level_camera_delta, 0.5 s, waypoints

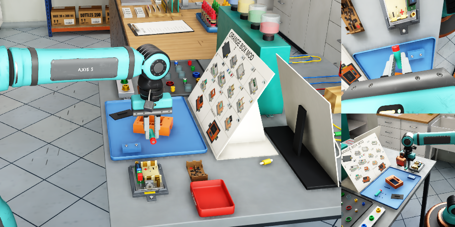R -49 683 1220, 0 100 1, -98 0 -18, 16. Camera 756, 0 45 89, 100 -1 0

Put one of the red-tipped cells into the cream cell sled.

R511504385499499499484
